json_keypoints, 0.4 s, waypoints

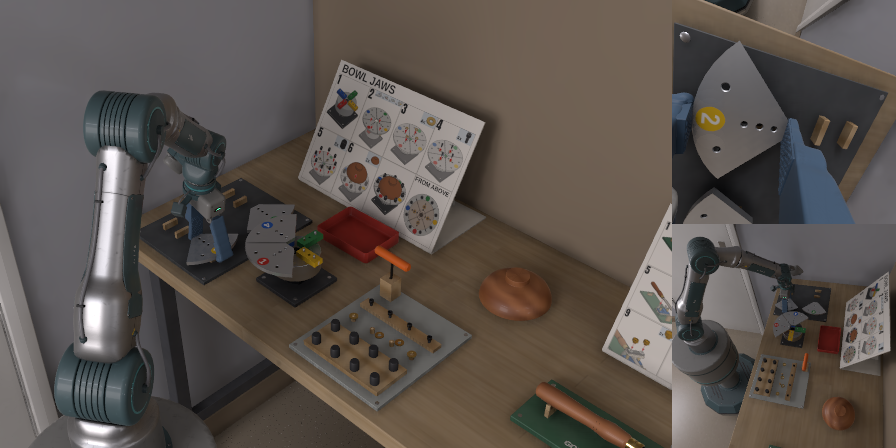R 585 -33 28, 15 16 -98, 66 72 22, 85. Base. Camera -977 -443 1202, 81 6 -59, 6 -100 -1
{"arm": {"points": [566.8, -51.9, 145.2, 550.7, -70.3, 16.6, 619.6, 5.1, 39.8]}, "base": [0.0, 0.0, 0.000]}

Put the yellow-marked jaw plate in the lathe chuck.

{"arm": {"points": [559.6, -64.4, 204.5, 547.9, -78.4, 77.1, 608.9, -11.4, 98.1]}, "base": [0.2, 0.0, 0.000]}
